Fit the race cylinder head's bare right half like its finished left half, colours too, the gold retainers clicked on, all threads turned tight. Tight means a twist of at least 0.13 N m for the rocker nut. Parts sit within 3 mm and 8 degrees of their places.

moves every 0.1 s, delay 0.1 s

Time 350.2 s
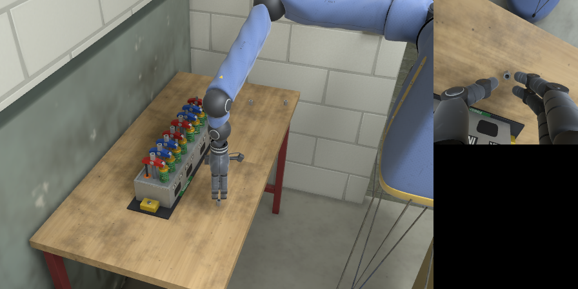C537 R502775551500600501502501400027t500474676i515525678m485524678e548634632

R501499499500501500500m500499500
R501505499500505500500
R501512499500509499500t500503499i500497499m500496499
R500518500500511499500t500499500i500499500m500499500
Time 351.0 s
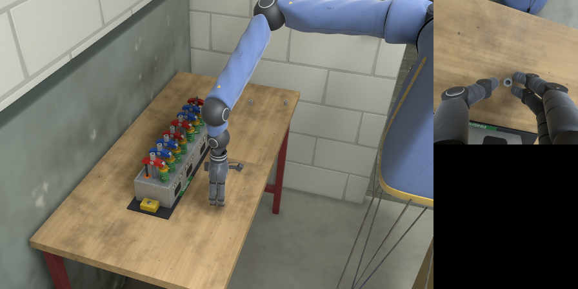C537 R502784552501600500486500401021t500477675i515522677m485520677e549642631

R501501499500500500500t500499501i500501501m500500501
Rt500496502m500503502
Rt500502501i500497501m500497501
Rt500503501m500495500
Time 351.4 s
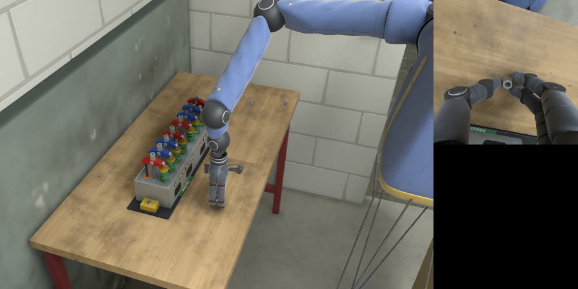C537 R502786552500600500486500401018t500479676i515520678m485519678e549643631

Rt500505500i500496500m500494499
Rt500505500i500494500m500494500
Rt500505500i500494500m500495500
Rt500505500i500495500m500495500
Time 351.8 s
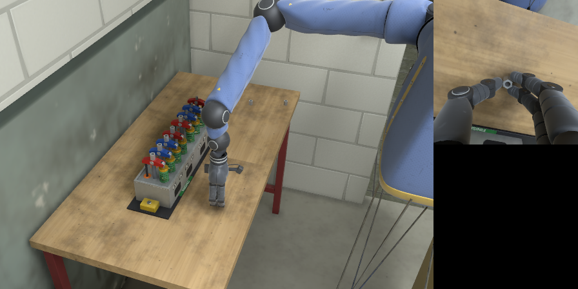C537 R502786552500600500486500401010t500483677i515517678m485514678e549643631

Rt500501499i500499499m500497499
Rt500504498i500497498m500496498
Rt500508496i500494497m500494497
Rt500511496i500492497m500493497
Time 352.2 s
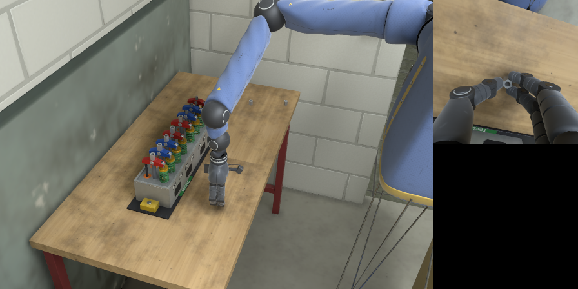C537 R502786552500600500486500401005t500485677i515514678m485511678e549643631

Rt500510496
Rm500493497
hold
hold
R501490499500499500500
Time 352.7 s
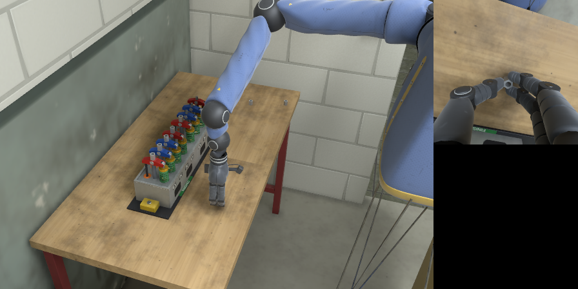C537 R502786552500600500486500401003t500486676i515513678m485511678e549643631

R500479501500496500500
R496468510500489500500
R492463519500481500500e504465512
R488461528500474500500
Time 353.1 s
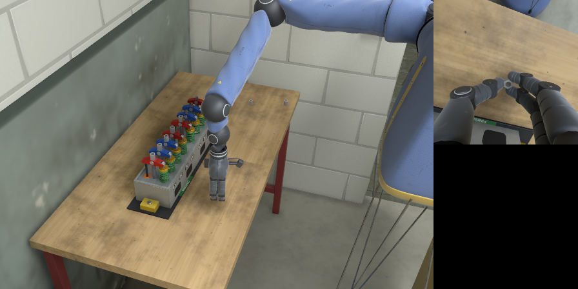C537 R502780553500600500491500400003t500486676i515513678m485511678e550637633

R486464533500470500500
R484465537500466500500
R484470538500464500500e509464511
R484471539500461500500e509463508
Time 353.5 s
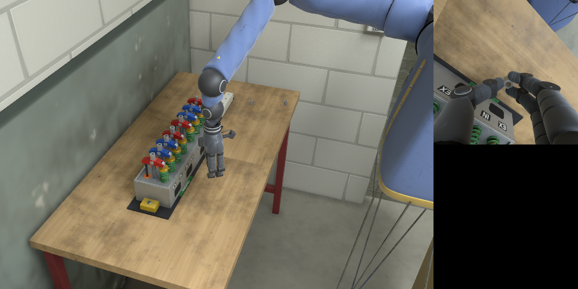C537 R496764566500600500531500405003t500486676i515513678m485511678e554620640

R483472539500459500500e509466506
R484475539500458500500e509471506
R482473540500458501500e508469504
R483476541501458501500e507472501
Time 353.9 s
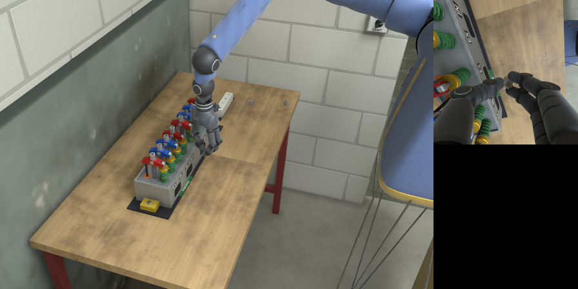C537 R488751586501600500584499445003t500486676i515513678m485511678e558604644

R484477542501458501500e507474499
R483477542500460500500e506476498
R482477543500462500500e505480498
R481479544501463501500e506495506
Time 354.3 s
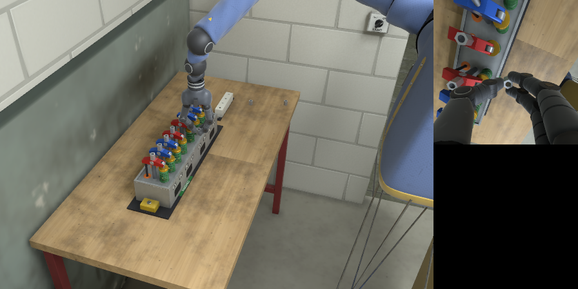C537 R481742605500600500600500504003t500486676i515513678m485511678e562591644

R482482544501466501500e508511515
R483485543500471500500e508521517
R484490540500476500500e505526515
R488496530501483501500e502526510
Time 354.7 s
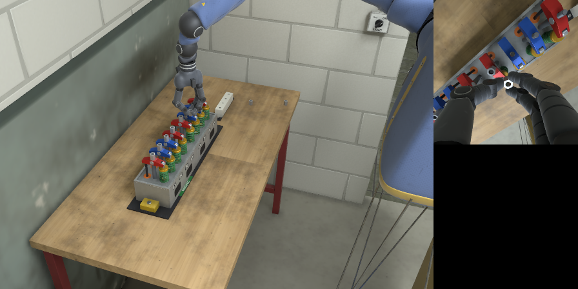C537 R473734624500600500586500552003t500486676i515513678m485511678e566592649

R492501518501489501500e499522506
R498503506e497516502
hold
hold
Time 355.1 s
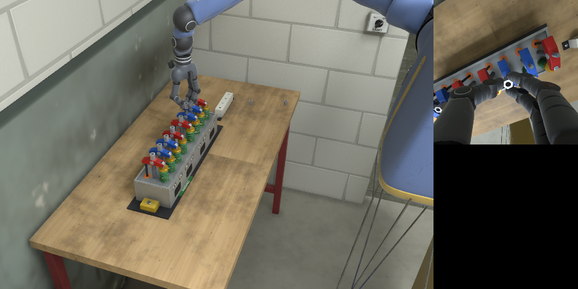C537 R469734634500600500575500566003t500486676i515513678m485511678e567599653

hold
hold
hold
R500502499e496510498
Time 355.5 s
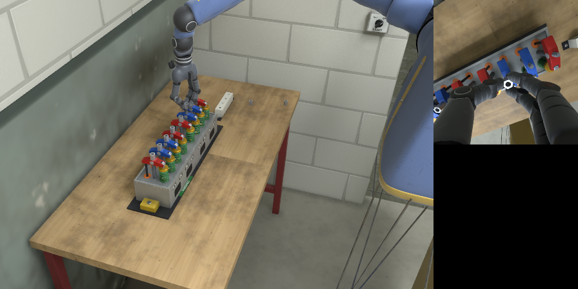C537 R470734634500600500575500566003t500486676i515513678m485511678e568599653

R500505499501499499500e495515498
R500507498e495518499
R501507498e497517500
R501508499
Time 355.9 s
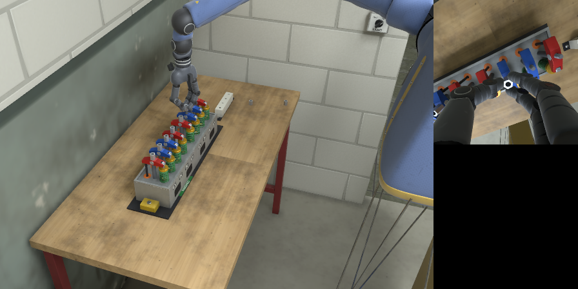C537 R469737634501600501575499567003t500486676i515513678m485511678e567603653

R501506499
hold
hold
hold
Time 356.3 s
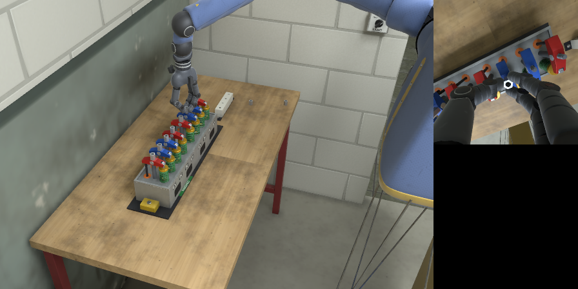C537 R469739634501600501575499567002t500487676i515513678m485510678e567606654

R500500499500522501500
R500500500499544501500
R500500501499552500500
R501500501500552500500
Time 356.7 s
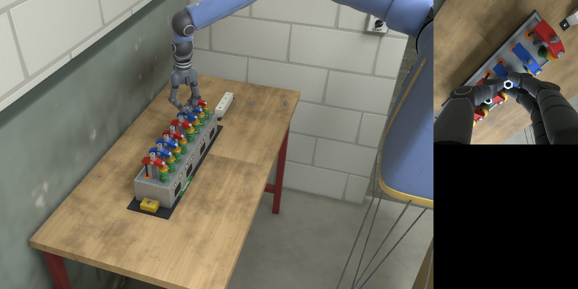C537 R469739635500600500595500532002t500487676i515512678m485511678e568610656

R501500500500552500500e501518503
R501500500500551500500
R501499500500545500500t500505498i500496499m500495498
R501498499500526500500t500501500i500499500m500499500e498507499
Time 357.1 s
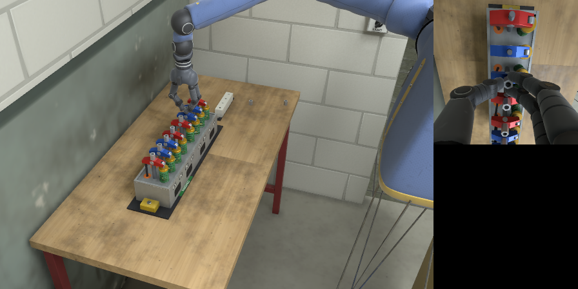C537 R469739636500600500590500457002t500487676i515513678m485511678e570617658

R501497498t500499500i500501500m500501500
Rt500498500i500502500m500502500
Rt500497499i500503499m500503499
Rt500495500i500506500m500507500
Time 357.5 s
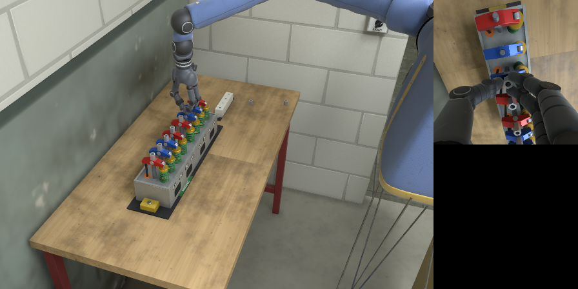C537 R469739636500600500584500445006t500484676i515514678m485512678e570617659

Rt500493500i500508500m500510500
Ri500508500
R501498499i500504500m500504500
Ri500500501
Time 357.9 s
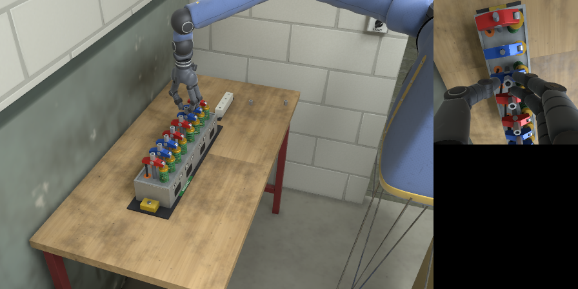C537 R469739636500600500584500445022t500478676i515522678m485522678e570617659

R502498499
Ri500499500
hold
hold
R512498500
